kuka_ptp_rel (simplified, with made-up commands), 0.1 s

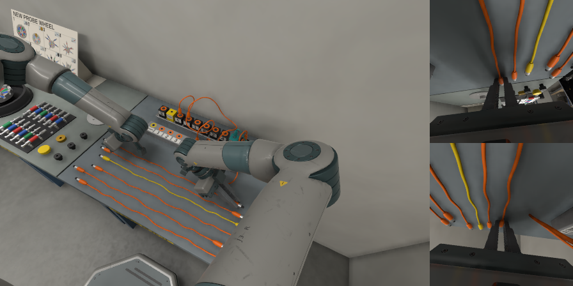R joints 89 18 -124 101 -101 101 -3, 542 -255 17, -1 -71 -71, 100 -1 0, 13. L joints 88 26 -122 104 -108 103 -8, 545 310 17, 1 71 -71, -100 2 0, 13. Torso joints 720. Base. Camera 263 -250 682, 58 20 -79, 42 -90 8

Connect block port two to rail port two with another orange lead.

R: PTP_REL {A1 1.65, A2 0.89, A3 1.02, A4 1.55, A5 0.99, A6 0.37, A7 -0.15}
R: GRIP(0.0)
L: PTP_REL {A1 1.60, A2 0.94, A3 1.05, A4 1.43, A5 1.21, A6 0.44, A7 -0.18}
L: GRIP(0.0)
